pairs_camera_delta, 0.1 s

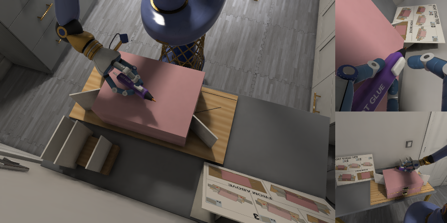R -101 -82 671, 75 63 19, -36 64 -68, 36, tips 0 -19 148, 31 18 140, -19 14 144. Base. Camera 807, -4 -36 -93

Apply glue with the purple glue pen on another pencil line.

position x=-10 y=+9 z=+18 rotation rx=-0.3 ry=+3.6 rz=+7.1 grip=-15 thumb thumb_x=+0 thumb_y=+11 thumb_z=-5 index index_x=+0 index_y=+0 index_z=+0 middle middle_x=+10 middle_y=-12 middle_z=-6 | base forward=+0 left=+0 turn_left=+0.0
